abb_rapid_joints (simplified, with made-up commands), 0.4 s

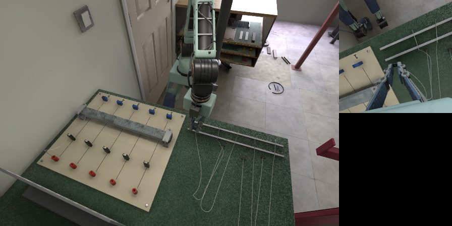R joints -21 19 -3 98 1 63 25, 483 156 70, 0 0 -100, 13 99 1, 15. Torso joints 236. Base. Camera 873 201 644, -58 -23 -78, -35 94 -2
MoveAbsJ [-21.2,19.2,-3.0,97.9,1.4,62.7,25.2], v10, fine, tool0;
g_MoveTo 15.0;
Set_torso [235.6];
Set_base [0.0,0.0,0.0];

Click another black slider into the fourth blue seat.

MoveAbsJ [-11.6,14.9,-5.1,103.1,1.2,62.5,6.5], v300, fine, tool0;
g_MoveTo 0.0;
Set_base [-0.1,0.1,0.0];
